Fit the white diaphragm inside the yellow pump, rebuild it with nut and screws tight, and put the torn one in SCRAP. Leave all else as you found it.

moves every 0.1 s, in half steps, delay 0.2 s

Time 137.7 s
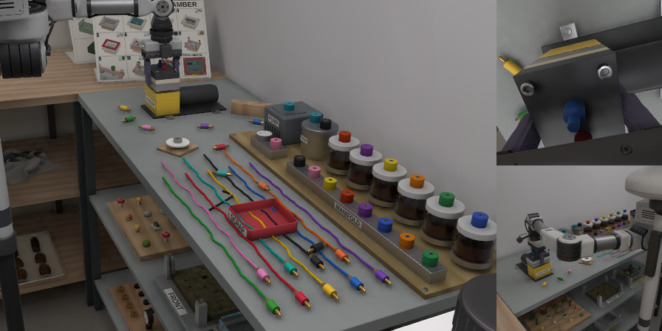C525 R440653718500600500589500546074e355596690

hold
hold
R498480499
R499466497
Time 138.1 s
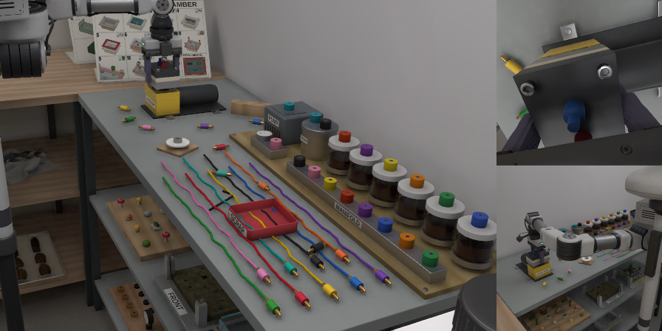C525 R440651718500600500589500545074e355596690

R501458498
R500458500
R496456503
R487452507
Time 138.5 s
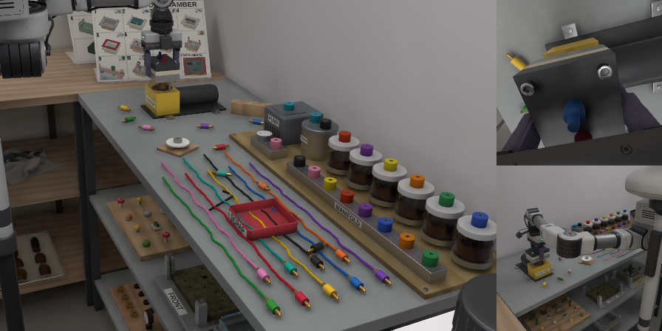C525 R440645718500600500589500545074e356593690

R468462519
R444476534
R422488545
R410492552
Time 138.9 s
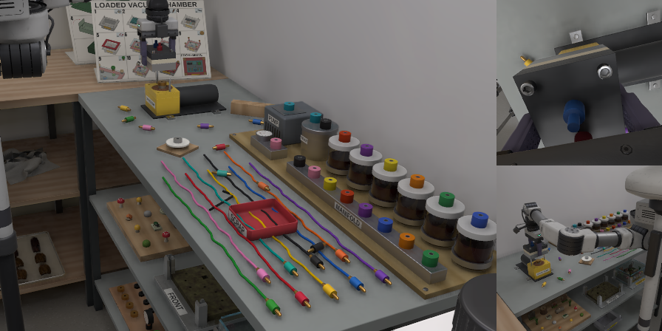C525 R435638721500600500589500545074e354589689

R405494557e450512483
R408496556e456512484
R421510549e464512486
R436528537e473518491
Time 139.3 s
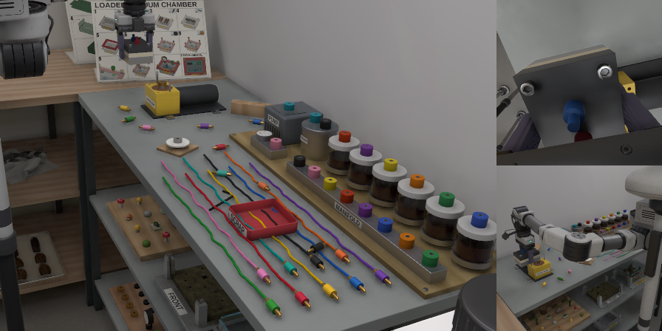C525 R416638733500600499589500545074e343590685

R459558522e482530495
R481582510e489542499
R494598503e494546499
R500598500
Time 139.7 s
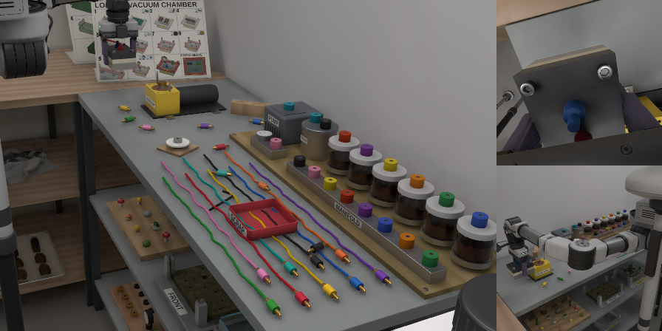C525 R404648740500600499589500545074e336595683

R499580497
R501554498
R501532498500500500500
R501516498
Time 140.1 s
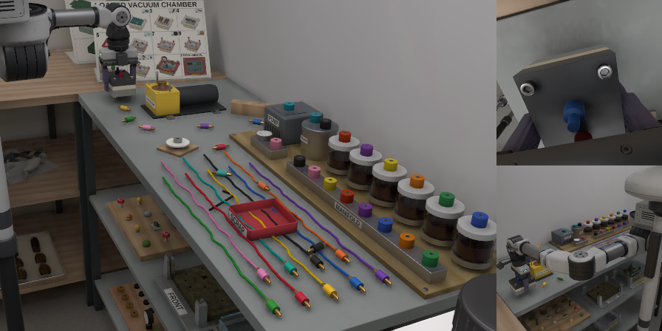C525 R404668740500600499589500546074e335605683

R500508500
R498508499
hold
hold
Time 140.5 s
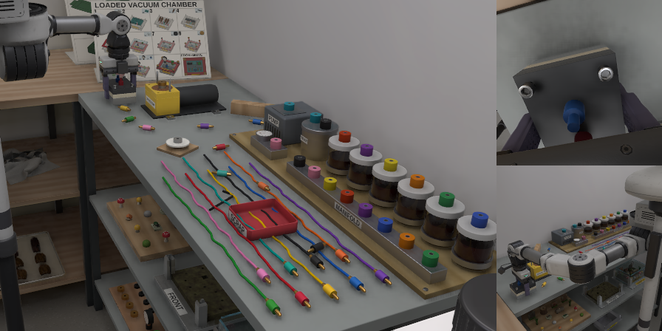C525 R404673740500600499589500546074e336608683

hold
hold
R500502500500500500516
R500500500
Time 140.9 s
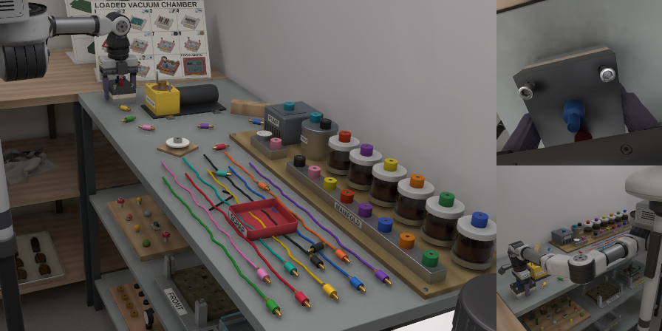C525 R404673740500600500589500546074e336609683

hold
hold
hold
hold
hold
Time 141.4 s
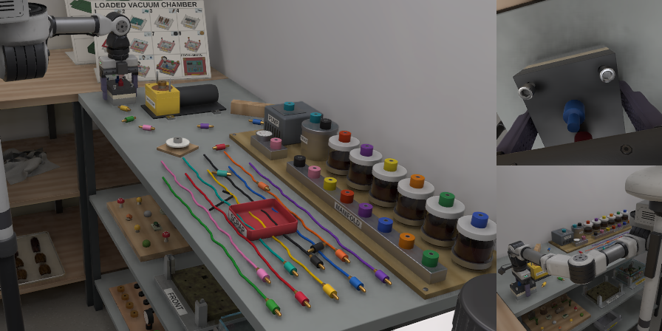C525 R404673740500600500589500546090e336609683

hold
R500480500
R500458500
R500432500
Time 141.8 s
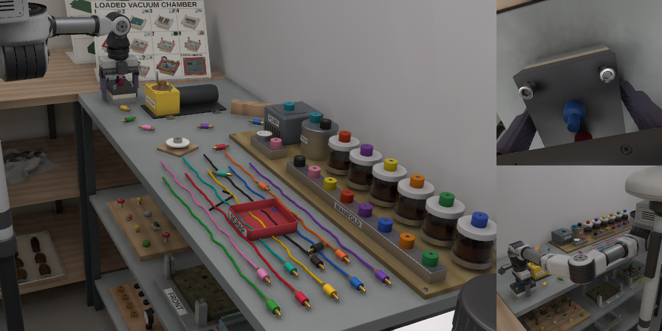C525 R404673740500600500589500546090e336609683

R501416498500502500500
R503414499500516500500
R506420497499530502460
R518428491499536502460
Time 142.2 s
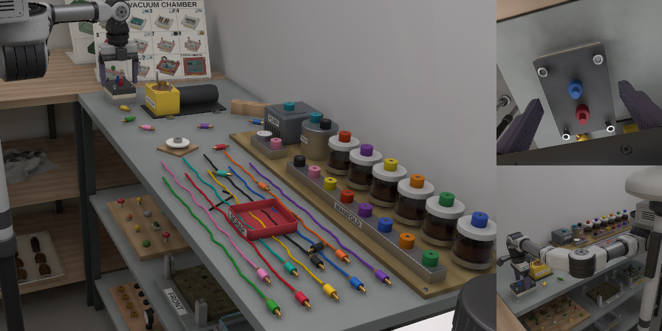C525 R404660740500600500589500545090e335602683

R530436482498538499460
R543452473498538499500
R556468466500538500460
R565486462500538500468
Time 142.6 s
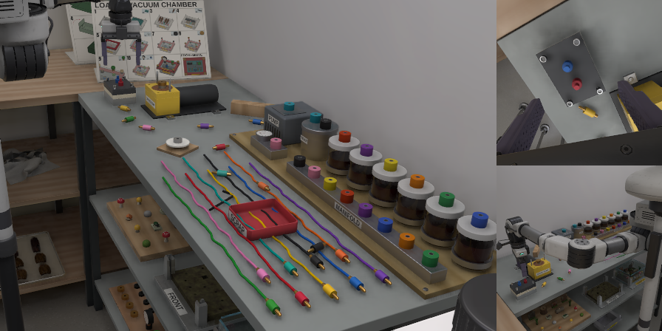C525 R408643737500600499598500518074e339592684

R565496462500538500500
R566500460500538500500
R566500460500538500500
R566502460498538499500e540508514
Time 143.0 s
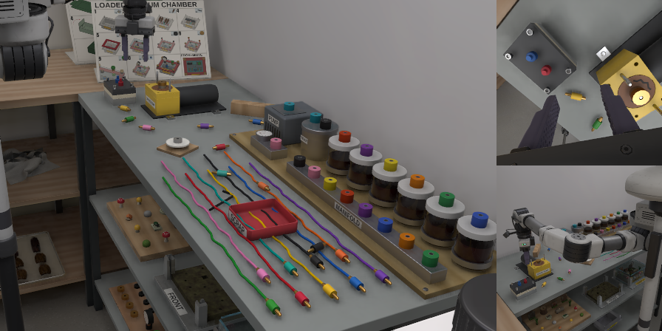C525 R420640730500600500600500492044e344591686

R562508462498538499500e540512514
R552528469500538500500e532520512
R540544476501536498500
R523550487501530498500
